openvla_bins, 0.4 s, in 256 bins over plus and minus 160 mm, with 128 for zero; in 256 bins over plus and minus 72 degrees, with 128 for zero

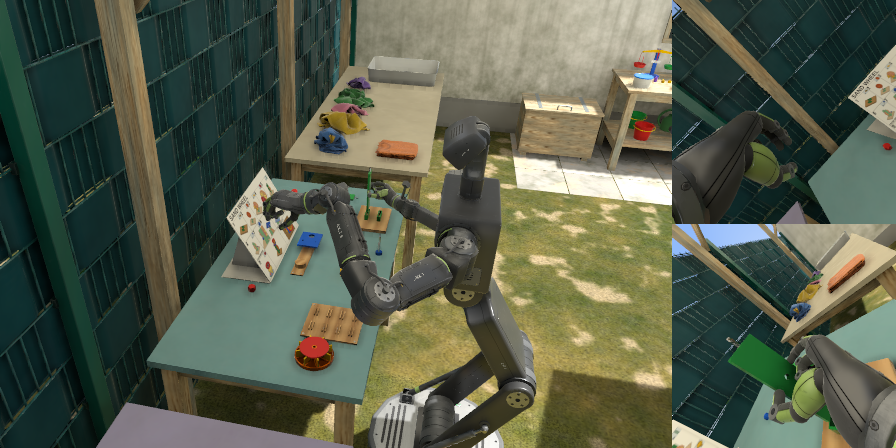R 135 -151 2429, -98 -11 16, 19 -52 83, 28, tips 16 18 107, 16 77 108, 6 45 63, -10 42 56, -22 42 51. L -164 -9 1563, -46 66 59, 74 65 -16, 27, tips 15 -26 124, 24 -68 126, 6 -68 125, -9 -40 66, -21 -39 60. Base. Camera 1282, 2 -85 -52

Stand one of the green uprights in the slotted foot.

128 131 131 127 129 128 33 128 128 128 128 128 128 128 128 128 128 128 128 128 128 128 128 128 128 128 128 128 72 128 128 128 128 128 128 128 128 128 128 128 128 128 128 128 128 128 128
